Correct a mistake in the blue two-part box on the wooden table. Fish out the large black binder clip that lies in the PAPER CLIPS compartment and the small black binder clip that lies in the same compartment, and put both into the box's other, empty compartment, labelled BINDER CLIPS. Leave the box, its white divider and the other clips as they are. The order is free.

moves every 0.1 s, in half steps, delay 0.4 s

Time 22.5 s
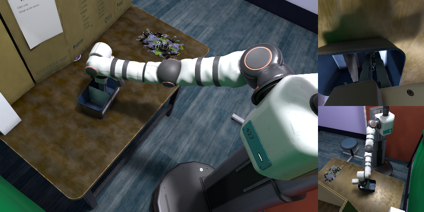C556 R469700396496600498519502598011e530629367

hold
R502496499
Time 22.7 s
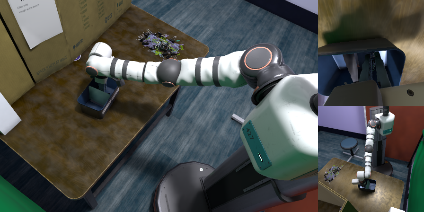C556 R468700396496600498519502598011e530629367

R503484497
R501470496
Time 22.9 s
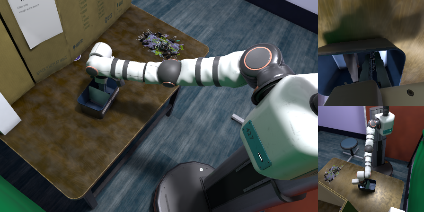C556 R469700396496600498519502598023e530629367

R503448497
R506426495
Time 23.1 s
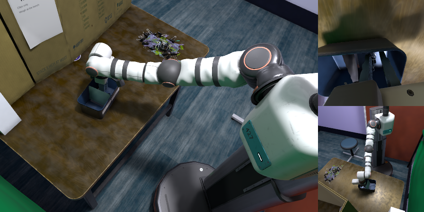C556 R469700395496600498519502598022e530629367

R515414492
R526410489
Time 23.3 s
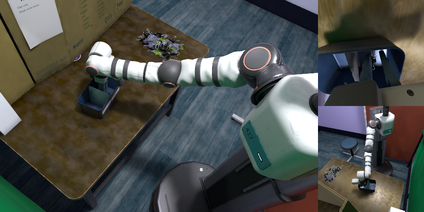C556 R468697395496600499519502598022e532631368

R534416485
R536426484
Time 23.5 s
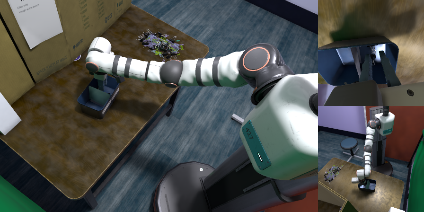C556 R468689395496600499519502598022e534632370

R531446489
R519468491
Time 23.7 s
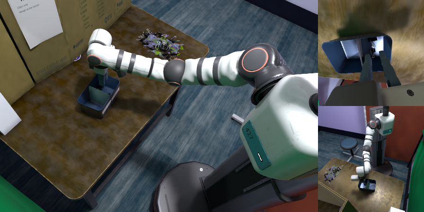C556 R471680394496600499519502598022e538634374

R510486495
R503494497
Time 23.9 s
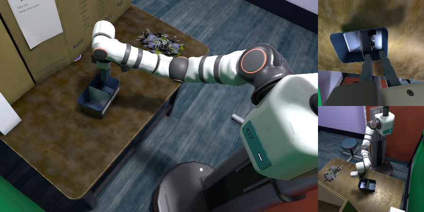C556 R475671393496600499519502598022e541635379

hold
hold
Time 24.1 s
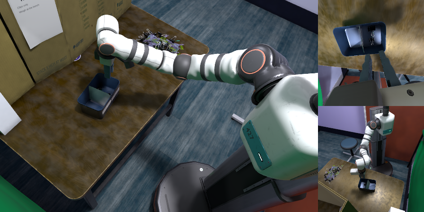C556 R477668392496600499519502598022e543634381

hold
hold
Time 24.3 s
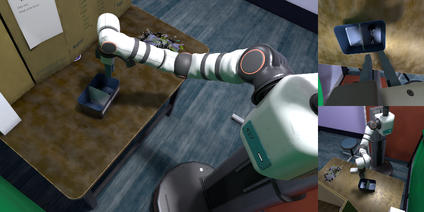C556 R477667392496600499519502598022e543634382

hold
hold
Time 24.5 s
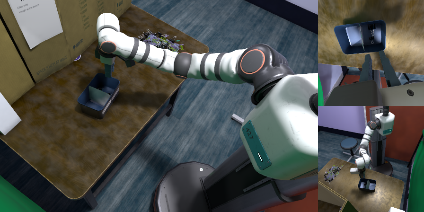C556 R477667392496600498519502598022e543634381

hold
hold
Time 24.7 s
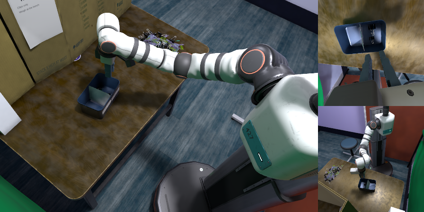C556 R477667392496600498519502598022e543634381

hold
hold
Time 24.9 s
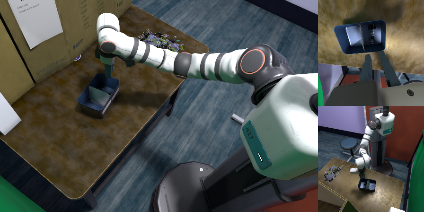C556 R477667392496600498519502598022e543634381

hold
hold
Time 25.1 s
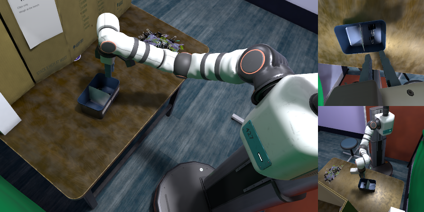C556 R477667392496600498519502598022e543634381

done
